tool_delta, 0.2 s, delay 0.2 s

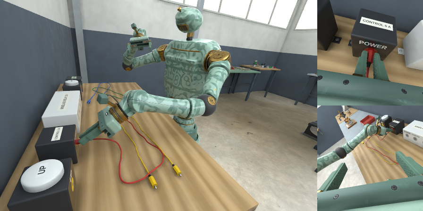R -104 49 874, 12 39 -91, -98 22 -3, 110. L -214 310 387, -75 56 -35, -41 1 91, 14. Base. Camera 369, 4 40 92, 100 -10 0

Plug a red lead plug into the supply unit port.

R500500500 L500500499500500500512 B500500500
